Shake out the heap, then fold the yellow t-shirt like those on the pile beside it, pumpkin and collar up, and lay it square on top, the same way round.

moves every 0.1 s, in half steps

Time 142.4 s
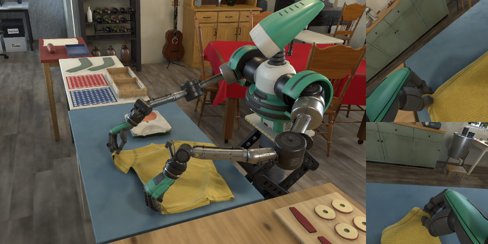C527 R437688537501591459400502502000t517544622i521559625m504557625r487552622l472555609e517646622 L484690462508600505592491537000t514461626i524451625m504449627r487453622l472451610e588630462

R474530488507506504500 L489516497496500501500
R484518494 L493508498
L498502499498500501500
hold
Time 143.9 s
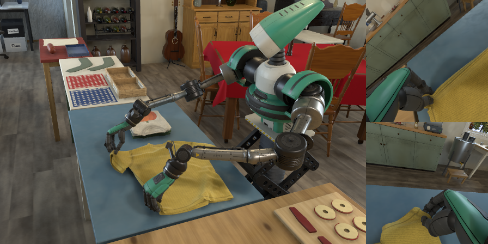C527 R436685537499590457400498497000t517544622i521559625m504557625r487552622l472555609e517647623 L484689462504600502593496538000t514461626i524451625m504449627r487453622l472451610e589630461

R528452513486480504500 L514478505496500509500e523486484
R533456516488480501500 L516480506498500509500e525488485
R535456516486482502500 L519482508498500509500
R540460518486482502500 L520484507496500507500
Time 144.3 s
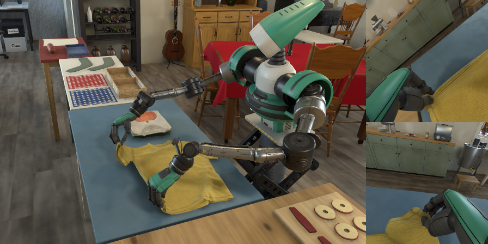C527 R443675539504586449401495485000t517544622i521559625m504557625r487552622l472555609e518647635 L487685463497600500593503538000t514461626i524451625m504449627r487453622l472451610e595629458

R542466520486482504500 L520484507496500507500
R545470521486482504500 L521486509496500507500
R547476521488482501500 L523490508498500509500
R549478520488482503500 L523492508498500509500
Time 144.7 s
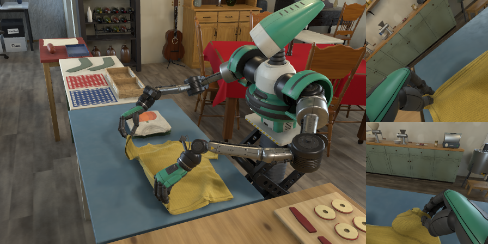C527 R451670543507582443404491475000t517544622i521559625m504557625r487552622l472555609e521648646 L490683464492600497592508538000t514461626i524451625m504449627r487453622l472451610e601628456

R551484520491482504500e516494554 L523494510498500507500
R553490521493482504500 L523496510496500507500
R554496523497480505500 L525498510496500509500
R553500521500480506500 L525500510496500509500
